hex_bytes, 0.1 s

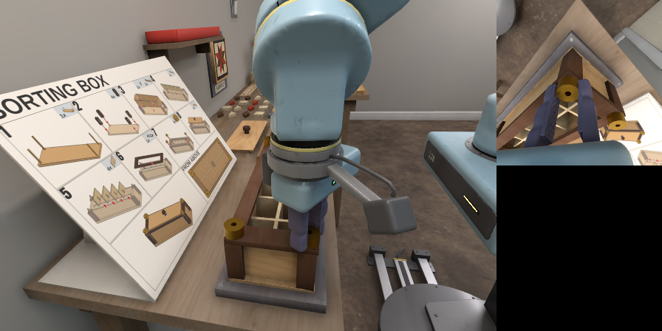R 45 212 233, 0 100 -1, -72 -1 -69, 22. Base. Camera 297, -3 46 89, 100 7 0

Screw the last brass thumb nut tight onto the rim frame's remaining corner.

7E37FF8008077FDA9FFFF800800800
